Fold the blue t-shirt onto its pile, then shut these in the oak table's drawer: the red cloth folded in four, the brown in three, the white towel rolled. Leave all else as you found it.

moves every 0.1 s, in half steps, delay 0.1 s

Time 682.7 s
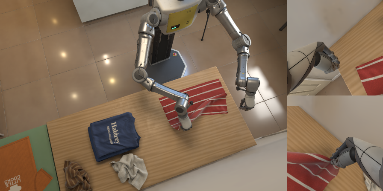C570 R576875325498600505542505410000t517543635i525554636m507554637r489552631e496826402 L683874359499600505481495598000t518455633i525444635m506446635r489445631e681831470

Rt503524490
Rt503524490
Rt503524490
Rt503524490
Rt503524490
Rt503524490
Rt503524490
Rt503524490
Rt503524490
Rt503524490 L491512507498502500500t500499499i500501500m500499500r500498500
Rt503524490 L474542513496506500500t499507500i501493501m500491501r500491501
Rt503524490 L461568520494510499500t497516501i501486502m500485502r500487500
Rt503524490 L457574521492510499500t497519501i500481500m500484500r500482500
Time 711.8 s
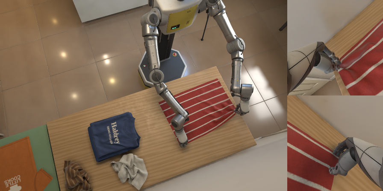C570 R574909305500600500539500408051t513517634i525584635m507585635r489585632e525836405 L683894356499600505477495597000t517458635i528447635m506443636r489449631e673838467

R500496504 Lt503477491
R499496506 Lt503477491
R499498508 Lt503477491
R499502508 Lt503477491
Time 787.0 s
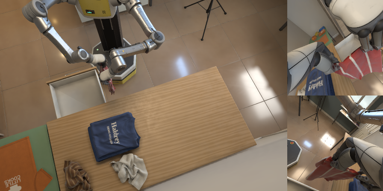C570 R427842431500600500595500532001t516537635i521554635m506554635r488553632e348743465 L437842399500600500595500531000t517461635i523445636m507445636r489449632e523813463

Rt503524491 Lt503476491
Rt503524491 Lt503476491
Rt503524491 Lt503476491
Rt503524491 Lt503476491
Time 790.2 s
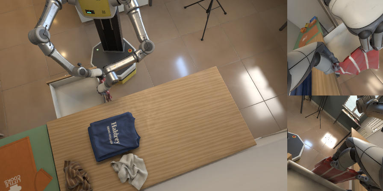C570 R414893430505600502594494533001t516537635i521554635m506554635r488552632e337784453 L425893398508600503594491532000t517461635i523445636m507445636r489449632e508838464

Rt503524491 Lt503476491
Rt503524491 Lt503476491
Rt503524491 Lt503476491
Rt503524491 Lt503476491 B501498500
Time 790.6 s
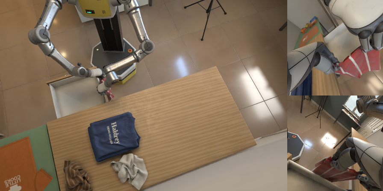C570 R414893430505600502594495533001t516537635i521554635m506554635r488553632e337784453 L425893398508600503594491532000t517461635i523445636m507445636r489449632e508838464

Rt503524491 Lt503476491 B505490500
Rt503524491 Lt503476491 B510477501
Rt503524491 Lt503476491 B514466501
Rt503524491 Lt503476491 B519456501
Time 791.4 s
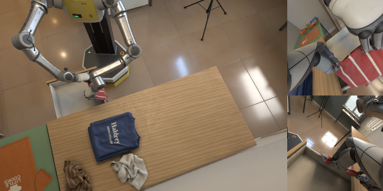C570 R387893420505600502594494533001t516537635i521554635m506554635r488553632e310784442 L398893388508600503594491533000t517461635i523445636m507445636r489449632e481838454

Rt503524491 Lt503476491 B521451501
Rt503524491 Lt503476491 B518458501
Rt503524491 Lt503476491 B514469501
Rt503524491 Lt503476491 B508481500
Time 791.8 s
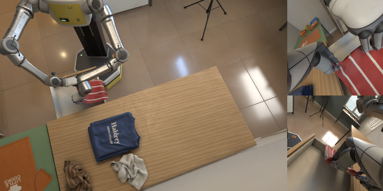C570 R366893411505600502594494534001t516537635i521554635m506554635r488552632e289784434 L377893379508600503594491533000t517461635i523445636m507445636r489449632e460838446

Rt503524491 Lt503476491 B503492500
Rt503524491 Lt503476491
Rt503524491 Lt503476491
Rt503524491 Lt503476491
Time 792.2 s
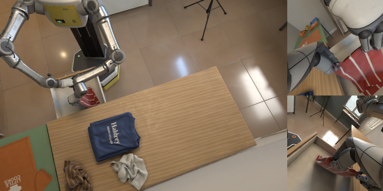C570 R362893409505600502594495534001t516537635i521554635m506554635r488552632e284784431 L373893378508600503594491533000t517461635i523445636m507445636r489449632e456838444

Rt503524491 Lt503476491
Rt503524491 Lt503476491
Rt503524491 Lt503476491
Rt503524491 Lt503476491
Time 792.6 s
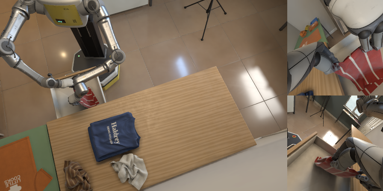C570 R361893409505600502594495534001t516537635i521554635m506554635r488552632e284784431 L373893377508600503594491533000t517461635i523445636m507445636r489449632e455838444

Rt503524491 Lt503476491
Rt503524491 Lt503476491
Rt503524491 Lt503476491
Rt503524491 Lt503476491
Rt503524491 Lt503476491
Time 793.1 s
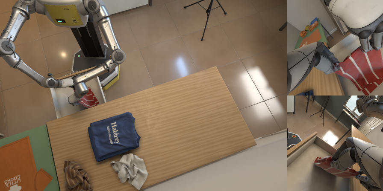C570 R362893409505600502594495534001t516537635i521554635m506554635r488552631e284784431 L373893377508600503594491533000t517461635i523445636m507445636r489449632e455838444

Rt503524491 Lt503476491
Rt503524491 Lt503476491
Rt503524491 Lt503476491
Rt503524491 Lt503476491
Rt503524491 Lt503476491
Rt503524491 Lt503476491
Rt503524491 Lt503476491
Rt503524491 Lt503476491
Rt503524491 Lt503476491
Rt503524491 Lt503476491
Rt503524491 Lt503476491
Rt503524491 Lt503476491
Rt503524491 Lt503476491
Rt503524491 Lt503476491
Rt503524491 Lt503476491
Rt503524491 Lt503476491
Rt503524491 Lt503476491
Rt503524491 Lt503476491
Rt503524491 Lt503476491
Rt503524491 Lt503476491
Rt503524491 Lt503476491
Rt503524491 Lt503476491
Rt503524491 Lt503476491
Rt503524491 Lt503476491
Rt503524491 L500496502t503476491
R500496502t503524491e502506500 Lt503476491e497506496
Rt503524491e502506502 Lt503476491e497510494
Rt503524491e502508502 Lt503476491e499512494
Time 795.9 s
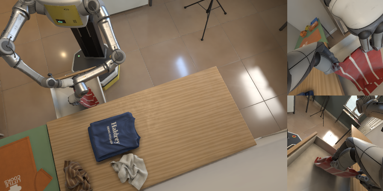C570 R362893409505600502594495534001t516537635i521554635m506554635r488552631e284784432 L373893378508600503594491533000t517461635i523445636m507445636r489449632e456839444

Rt503524491e500508502 Lt503476491e499512492
Rt503524491e500510504 Lt503476491e499516492
Rt503524491e502508504 Lt503476491e499518492
Rt503524491e502510504 Lt503476491e499518492
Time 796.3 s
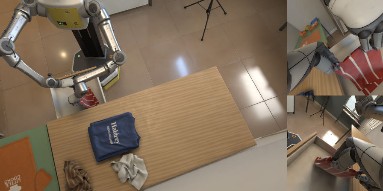C570 R362893409505600502594495534001t516537635i521554635m506554635r488552631e284785432 L373893377508600503594491533000t517461635i523445636m507445636r489449632e457842443

Rt503524491e501512506 Lt503476491e499518490
Rt503524491e501512506 Lt503476491e497520490
Rt503524491e501512506 Lt503476491e497520492
Rt503524491e501512506 Lt503476491e497518492
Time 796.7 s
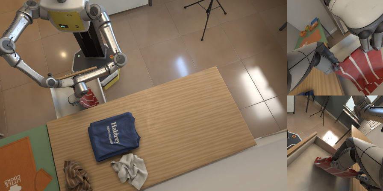C570 R362893409505600502594495534001t516537635i521554635m506554635r488552631e283786434 L373893377508600503594491533000t517461635i523445636m507445636r489449632e458846442

Rt503524491e501514506 Lt503476491e497518492
Rt503524491e501514506 Lt503476491e497518492
Rt503524491e501514508 Lt503476491e497518492
Rt503524491e501514508 Lt503476491e497520492
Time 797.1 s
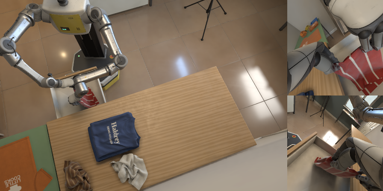C570 R362893409505600502594495534001t516537635i521554635m506554635r488552631e283788436 L373893377508600503594491533000t517461635i523445636m507445636r489449632e458850440

Rt503524491e501514508 Lt503476491e495520491
Rt503524491e503514508 Lt503476491e495518491
R500500504t503524491e503514506 Lt503476491e495514493
Rt503524491e502512502 L500498502t503476491
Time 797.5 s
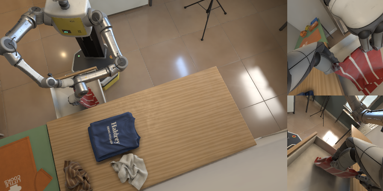C570 R362893409505600502594495534001t516537635i521554635m506554635r488552631e283790438 L373893378508600503594491533000t517461635i523445636m507445636r489449632e459854439

Rt503524491 Lt503476491
Rt503524491 Lt503476491
R498500502t503524491 Lt503476491
Rt503524491 Lt503476491
Rt503524491 Lt503476491
Rt503524491 Lt503476491
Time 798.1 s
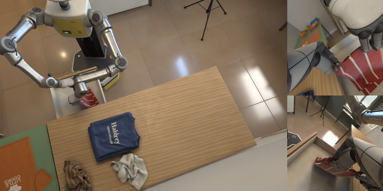C570 R362893409505600502594495534001t516537635i521554635m506554635r488552631e282791439 L373893378508600503594491533000t517461635i523445636m507445636r489449632e459855439

Rt503524491 Lt503476491
Rt503524491 Lt503476491
Rt503524491 Lt503476491
Rt503524491 Lt503476491
R498500504t503524491 L498500502t503476491
R490514501t503524491 L488514499500500498500t503476491
R478530497500500498500t503524491 L478530495500500496500t503476491
R472536497t503524491 L472536495501500494500t503476491
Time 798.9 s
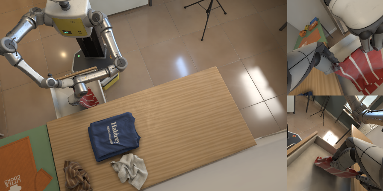C570 R361895409505600502594495534001t516537635i521554635m506554635r488552631e282792439 L372895377509600503594490533000t517461635i523445636m507445636r489449632e457856438

R472536497500502498500t503524491 L472536495501500494500t503476491
R474536497500502498500t503524491 L474536497501502494500t503476491
R474536499t503524491 L474536497501502494500t503476491
R474536499500502498500t503524491 L474536495501500494500t503476491
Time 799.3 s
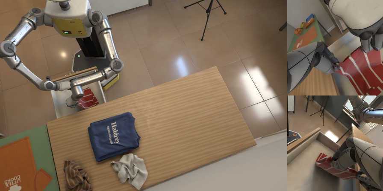C570 R355904408507600502594493533001t516537635i521554635m506554635r488552631e277799437 L366904376514599505594486532000t517461635i523445636m507445636r489449632e450859436

R474536497t503524491 L475534493501500494500t503476491
R474538495500500498500t503524491 L472536495501500494500t503476491
R474538495502500496500t503524491e476554497 L473536493501500492500t503476491
R472538495t503524491e474554499 L475538493501500492500t503476491
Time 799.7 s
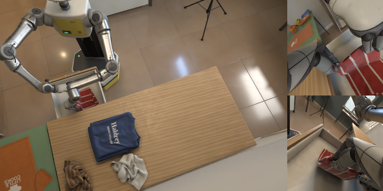C570 R349912406509600503594491533001t516537635i521554635m506554635r488552631e273806436 L360912374518598507593481532000t517461635i523445636m507445636r489449632e442861435

R473538493500500496500t503524491e482548498 L473538493503500492500t503476491
R475538493500500496500t503524491 L473536493503500492500t503476491
R474538495t503524491 L475538493501500492500t503476491
R474538495500500498500t503524491 L475536493501500492500t503476491
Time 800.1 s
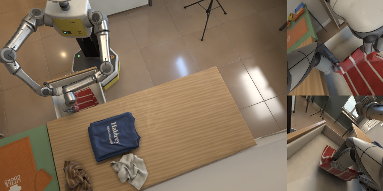C570 R343921404512599504594488532001t516537635i521554635m506554635r488552631e268817436 L354921372524597509591474532000t517461635i523445636m507445636r489449632e431863433

R475536493500500496500t503524491 L475536493501500490500t503476491
R477534493t503524491 L477534493501500492500t503476491
R478530495500500498500t503524491 L479530493501502492500t503476491
R482528496t503524491 L480526496501502492500t503476491
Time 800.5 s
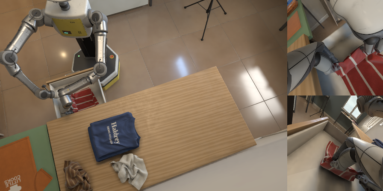C570 R337930402514599505593485533001t516537635i521554635m506554635r488552632e265826437 L348930370532594512589466531000t517461635i523445636m507445636r489449632e416864432

R480528496500500498500t503524491 L480526496501500492500t503476491
R480528498t503524491e487548507 L480528496501500494500t503476491
R480528496500502498500t503524491e489548505 L481528494501500494500t503476491
R480528496t503524491 L481526494501500492500t503476491
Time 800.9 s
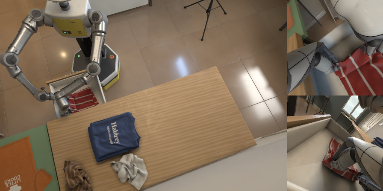C570 R333936401515599505593484532001t516537635i521554635m506554635r488552632e263832437 L344936369536592513587462530000t517461635i523445636m507445636r489449632e407864433

R482526496500500498500t503524491 L482524496501500492500t503476491
R490516499t503524491 L490514499t503476491
R498504502t503524491 Lt503476491
Rt503524491 Lt503476491
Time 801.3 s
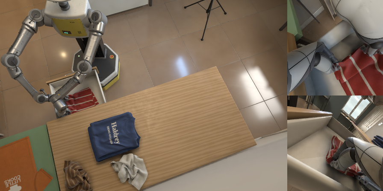C570 R330940400517598506593482532001t516537635i521554635m506554635r488552632e262838438 L341941367540591515586458530000t517461635i523445636m507445636r489449632e390863436

Rt503524491 L505496505t503476491
Rt503524491 Lt503476491
Rt503524491 Lt503476491
R498494502499500506500t503524491 L502492504495500509500t503476491
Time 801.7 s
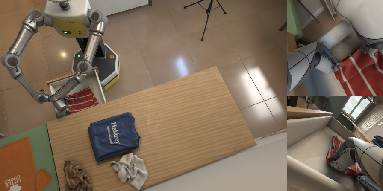C570 R330941400517598505593482532001t516537635i521554635m506554635r488552632e262838438 L341941367540591514586458530000t517461635i523445636m507445636r489449632e390863436

R496490502497500512500t503524491 L500488504492500519500t503476491
R496486502494500515500t503524491 L502486502491500525500t503476491
R494486501494500515500t503524491e506476497 L500486502493500525500t503476491
R492486501496502516500t503524491e506482497 L498486502493500525500t503476491e551516498
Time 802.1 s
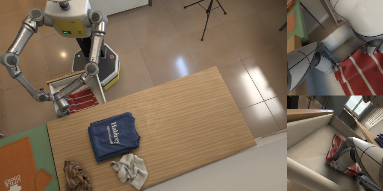C570 R329939399508600502594491533001t516537635i521554635m506554635r488552632e263834437 L339939367527596509590471532000t517461635i523445636m507445636r489449632e403867435

R490488501496502516500t503524491e509480495 L496486500491500525500t503476491
R492490499494500513500t503524491e509484495 L496490500493500523500t503476491
R494496501497500510500t503524491e506496497 L498496500494500519500t503476491
R494500499497500508500t503524491 L496500500494500515500t503476491
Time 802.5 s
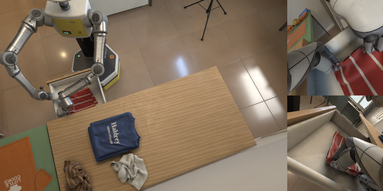C570 R326937399498600499595502532001t516537635i521554635m506554635r488552632e264829437 L337937366511599504594489533000t517461635i523445636m507445636r489449632e413870435

R494500499497500510500t503524491e506502497 L496500500494500515500t503476491
R494500501497500510500t503524491 L498500500496500516500t503476491
R494498501497500510500t503524491 L498498500496500516500t503476491
Rt503524491 Lt503476491
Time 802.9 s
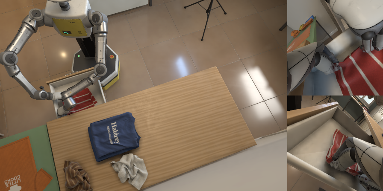C570 R324938398492600497594509533001t516537635i521554635m506554635r488552632e264828437 L335938366500600500594500533000t517461635i523445636m507445636r489449632e417874436

Rt503524491 L502498502498500504500t503476491
Rt503524491 Lt503476491
Rt503524491 Lt503476491
Rt503524491 Lt503476491
R502498502t503524492 Lt503477491
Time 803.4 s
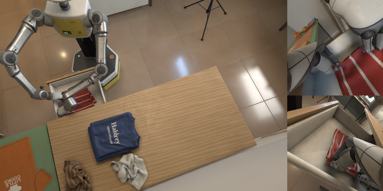C570 R324938398490599496594510532001t516537635i521554635m506554635r488552632e265827437 L335938365497600499594503533000t517461635i523445636m507445636r489449632e418876437

R502500502t502518494i502491496m500498498r500503500 L504498502t502483493i500509496m499503497r500495500
R502502504t500506498i503504500m500508500r500508500 Lt500496497i502494500m500493499r500487500
R503502504t499495499i503515500m500516500r500520502 L503500504t499507500i501486501m500485501r500483500
Rt499493500i501516501m500513500r500516501 L505500505t498509500i500484500m500487500r500489500
R504500502t498491500i501515499m500510500r500510499 L503500504t498511501i500485499m500489500r500491500
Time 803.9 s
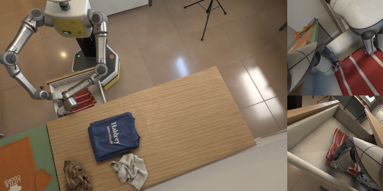C570 R324939398490599496594510532006t517538634i524559635m507562635r488561632e265827436 L335939365497600499594503533004t517460633i525440636m507439635r489438631e418876437

R504502502t499496500i501506500 L502500504t499505500i500495498m500496499
Rt500499500i500501500m500501500 L502500504i500500499
Li500502500
hold
